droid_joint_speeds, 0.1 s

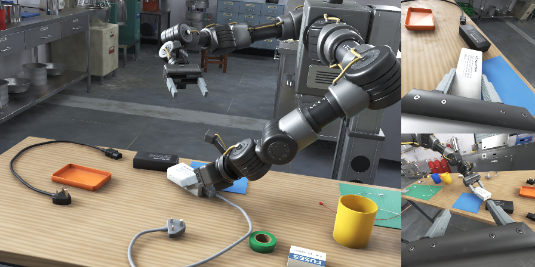R joints 74 -14 -69 55 -59 29 -141, 445 280 176, -47 82 -34, 87 50 0, 85. L joints 81 104 -123 106 -4 25 -121, 367 546 27, 67 -47 -57, -58 -82 1, 55. Torso joints 728. Camera 197 1571 555, 15 -92 -36, -98 -18 7

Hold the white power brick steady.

[0.00, 0.00, 0.00, 0.00, 0.00, 0.00, 0.00, 0.23, 0.00, 0.00, 0.00, 0.00, 0.00, 0.00, 0.00, 0.59, 0.000]
